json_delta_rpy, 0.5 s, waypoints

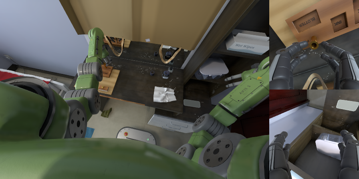R 512 -504 294, 39 -39 -84, -11 88 -46, 126, tips 18 -74 147, 18 74 147, -18 74 147, -18 -74 147. L 631 386 89, 0 0 -100, 43 90 0, 31, tips 18 24 147, 18 -23 147, -18 -26 147, -18 26 147. Base. Camera 96 14 772, 44 10 -89, 22 -98 0

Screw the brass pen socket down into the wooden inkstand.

{"right": {"position": {"x": -0.3, "y": 0.2, "z": 0.2}, "rotation": {"roll": 0.1, "pitch": 0.0, "yaw": 0.0}}, "left": {"position": {"x": -2.9, "y": 20.6, "z": 0.6}, "rotation": {"roll": -0.2, "pitch": -0.2, "yaw": 66.1}, "grip": 0.24, "thumb": {"thumb_x": 0.0, "thumb_y": -0.5, "thumb_z": 0.0}, "index": {"index_x": 0.0, "index_y": 0.0, "index_z": -0.2}, "middle": {"middle_x": 0.0, "middle_y": 2.9, "middle_z": 0.0}, "ring": {"ring_x": 0.0, "ring_y": -2.9, "ring_z": 0.0}}}
